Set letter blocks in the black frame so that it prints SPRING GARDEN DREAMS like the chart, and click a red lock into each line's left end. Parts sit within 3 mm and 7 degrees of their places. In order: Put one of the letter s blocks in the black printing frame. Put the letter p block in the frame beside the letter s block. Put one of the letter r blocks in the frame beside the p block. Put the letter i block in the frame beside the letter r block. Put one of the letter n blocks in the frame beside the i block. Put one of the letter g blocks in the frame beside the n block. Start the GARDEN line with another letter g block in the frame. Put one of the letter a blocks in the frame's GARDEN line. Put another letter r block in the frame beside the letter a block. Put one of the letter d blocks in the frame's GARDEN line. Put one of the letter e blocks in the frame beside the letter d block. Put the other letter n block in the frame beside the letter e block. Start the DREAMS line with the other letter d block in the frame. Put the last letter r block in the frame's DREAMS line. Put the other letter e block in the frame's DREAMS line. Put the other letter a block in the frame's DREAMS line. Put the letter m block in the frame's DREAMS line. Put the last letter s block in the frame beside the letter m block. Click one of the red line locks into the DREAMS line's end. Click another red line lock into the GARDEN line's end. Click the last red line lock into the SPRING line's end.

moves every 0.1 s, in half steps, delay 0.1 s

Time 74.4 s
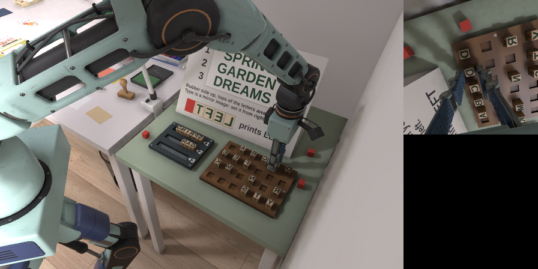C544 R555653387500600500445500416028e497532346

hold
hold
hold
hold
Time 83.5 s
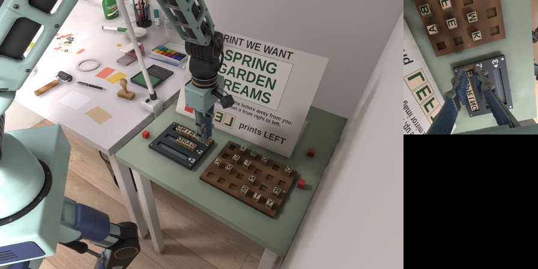C544 R502644405500600500445500416017e473505358

R417502534
R434504527
R458508516
R478510509
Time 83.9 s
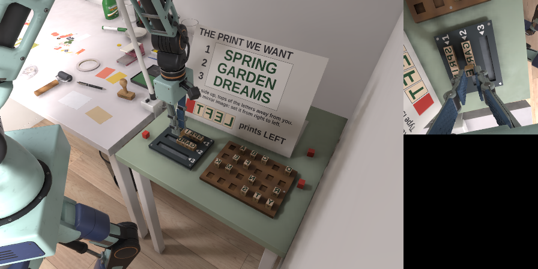C544 R484644412501600500446500416017e465502365

R491508504
hold
R500500500
hold
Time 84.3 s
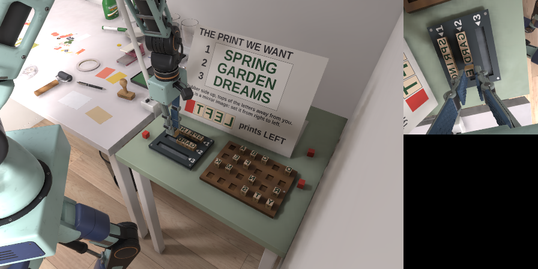C544 R481645413500600500446500416017e464503367

R500502500
R500512500
R500522500
R500524500
R500522500
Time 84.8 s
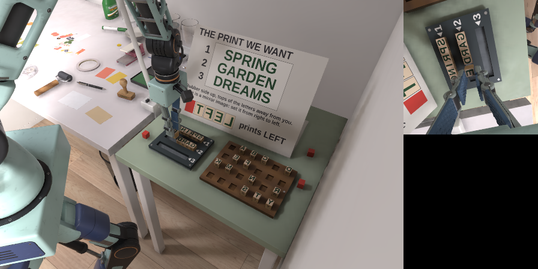C544 R481648413500600500445500416017e465504368

R503520499
R503518499
R500514500
R500508500
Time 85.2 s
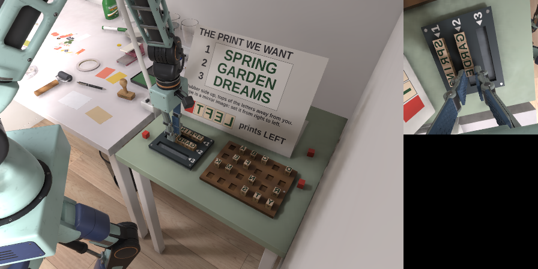C544 R481652413500600500445500416017e467507371

hold
hold
hold
R500500500500500500511
hold
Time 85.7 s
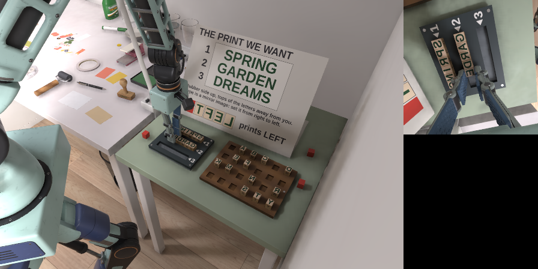C544 R481653413500600500445500416017e467507371

hold
hold
hold
hold
R500488500e489490499
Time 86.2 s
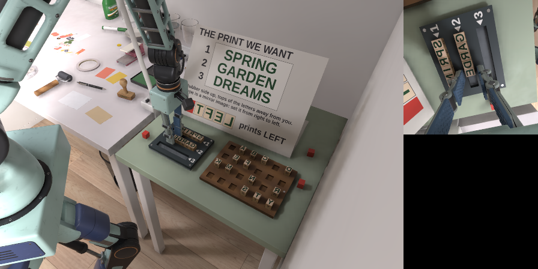C544 R481653413500600500445500416028e467508371

R501474498e487482491
R505468496
R512472490
R529482479
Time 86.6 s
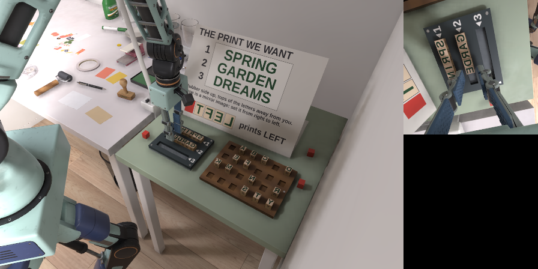C544 R481649413500600500445500416028e465504369

R547494466
R569500453
R584502442
R591500432
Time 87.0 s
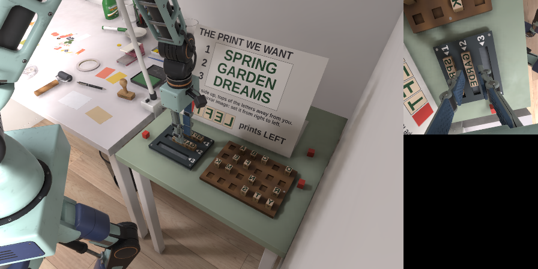C544 R491647406500600500446500416028e469504362

R594500431
R592500435
R593502433
R591500432
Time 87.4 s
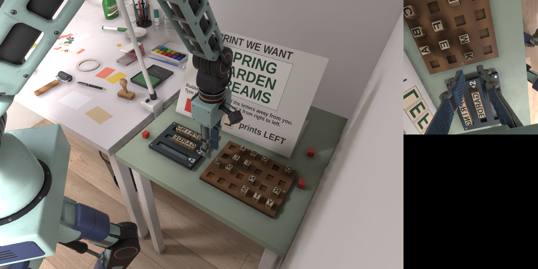C544 R512647392500600500446500416028e479507350

R588500435
R576500445
R559502456498500499500
R535504475
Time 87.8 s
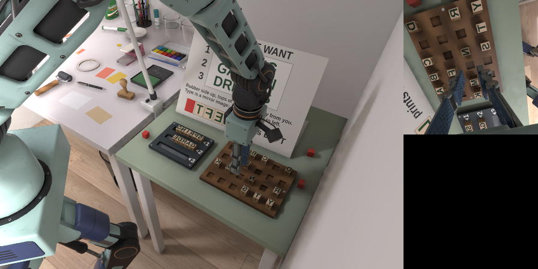C544 R531647378499600501445500416028e486512340

R521504486
R510502494
hold
hold
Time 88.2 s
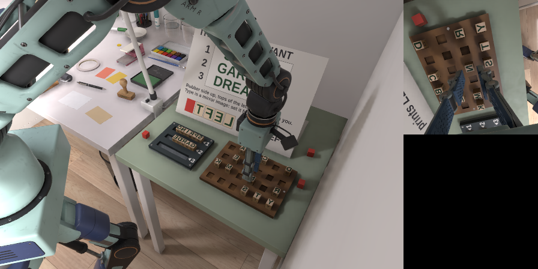C544 R536647374500600500446500416028e488514338

hold
R499514502
R501528503
R502528501
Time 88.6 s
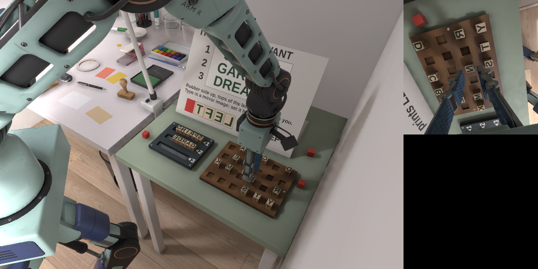C544 R536648374500600500446500416028e488515338

R500520500
R500512500
hold
hold
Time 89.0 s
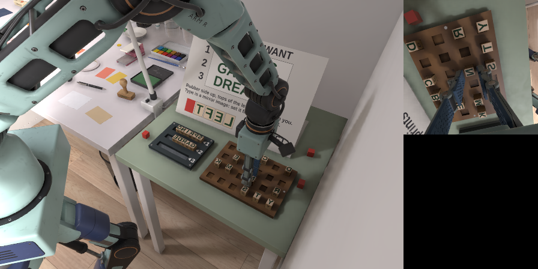C544 R536653375500600500446500416028e490518339

R500500500500500500472
hold
hold
hold
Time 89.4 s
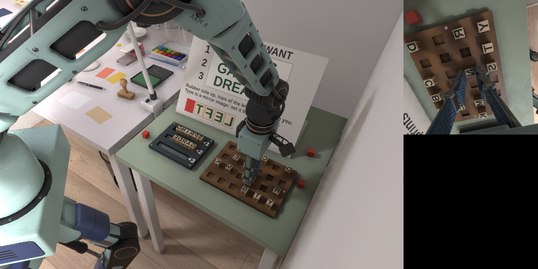C544 R536653375500600500446500416018e490518339

hold
hold
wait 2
R500484500
R498468499
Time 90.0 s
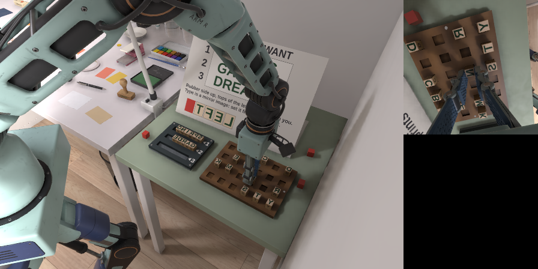C544 R536653375500600500446500416017e490518339

R494458503
R486460511
R470470523
R449484537
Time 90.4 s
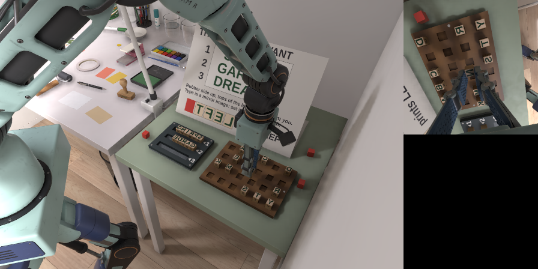C544 R534645376500600500446500416017e487513338

R428494553
R412498562
R404500568
R403500569
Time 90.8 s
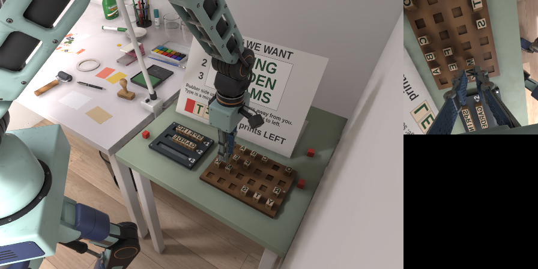C544 R517643388500600499446500416017e480507345

R399500574
R400500572
R401500570
R404500568502500501500
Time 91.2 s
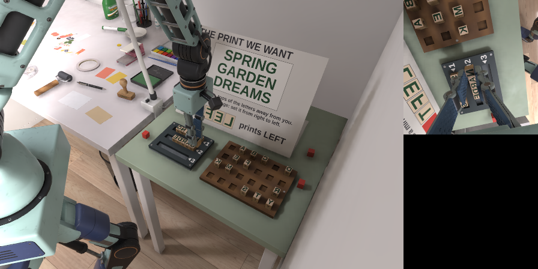C544 R495644403500600499446499416017e471503357

R418502559e460494547
R436506546
R460510529
R479510514
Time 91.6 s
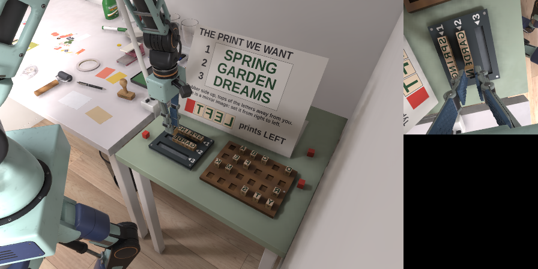C544 R479644414500600500446500416017e463502367

R492506507
hold
R500500500
hold
R500502500
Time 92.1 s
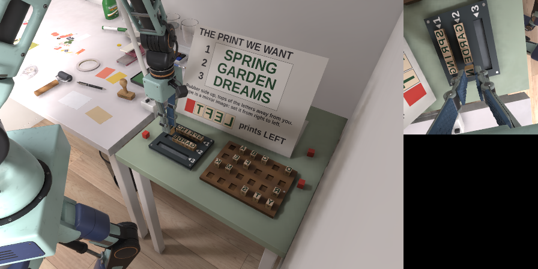C544 R477645415500600500445500416017e463502369

R500510500
R501520498
R501524498
R502524501
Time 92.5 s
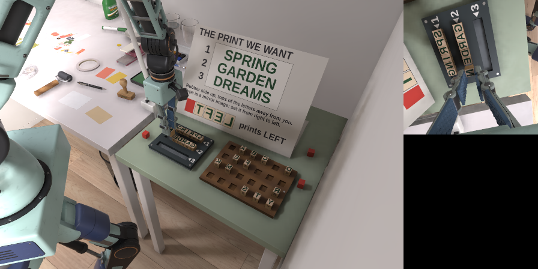C544 R477648415500600500446500416017e463504370

R503522499
R501516498
R500512500
R500508500
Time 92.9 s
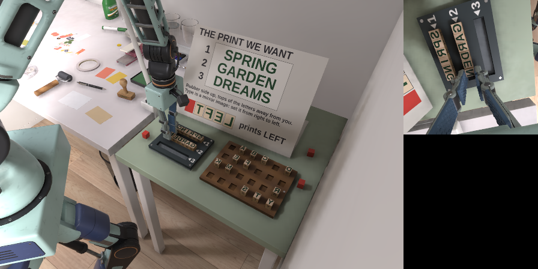C544 R478653415500600500445500416017e465507373

hold
hold
R501500498500500500511
hold
R500500500
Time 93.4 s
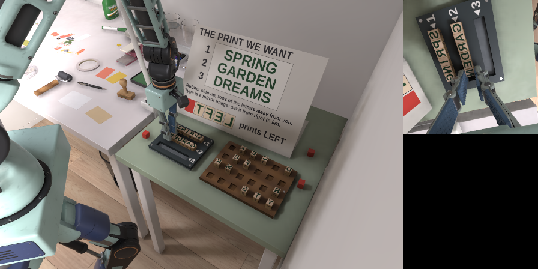C544 R478653415500600500445500416018e465507373

hold
hold
hold
R500486500
